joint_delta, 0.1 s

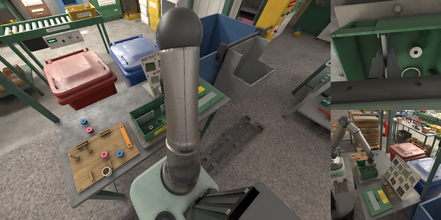R joints 26 25 -3 123 3 32 59, 407 -198 91, 0 0 -100, -100 0 0, 4. Torso joints 528. Base. Camera -7 107 722, 48 -34 -80, -58 -82 0

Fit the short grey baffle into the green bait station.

R500505500501500493500496 B500500500
